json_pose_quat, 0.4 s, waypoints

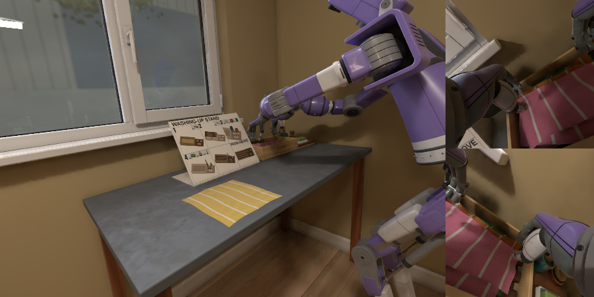R 692 -121 106, 13 0 -99, 99 -1 13, 22, tips 15 28 124, 21 65 126, 4 66 125, -12 66 122. L 695 57 107, 13 -1 -99, -99 1 -13, 22, tips 15 -28 125, 21 -65 126, 4 -66 126, -12 -66 122. Base. Camera -180 970 329, 78 -59 -21, -61 -79 -8
{"right": {"position": [0.692, -0.121, 0.106], "rotation": [0.047, 0.710, 0.701, 0.045], "gripper": 0.022, "thumb": [0.015, 0.028, 0.124], "index": [0.021, 0.065, 0.126], "middle": [0.004, 0.066, 0.125], "ring": [-0.012, 0.066, 0.122]}, "left": {"position": [0.695, 0.057, 0.107], "rotation": [0.045, -0.701, 0.710, -0.050], "gripper": 0.022, "thumb": [0.015, -0.028, 0.125], "index": [0.021, -0.065, 0.126], "middle": [0.004, -0.066, 0.126], "ring": [-0.012, -0.066, 0.122]}, "base": [0.000, 0.000, 0.000]}

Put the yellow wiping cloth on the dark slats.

{"right": {"position": [0.674, -0.122, 0.143], "rotation": [-0.023, 0.711, 0.703, -0.026], "gripper": 0.023, "ring": [-0.012, 0.066, 0.121]}, "left": {"position": [0.677, 0.058, 0.143], "rotation": [-0.024, -0.705, 0.709, 0.023], "thumb": [0.015, -0.029, 0.125], "ring": [-0.013, -0.066, 0.122]}}
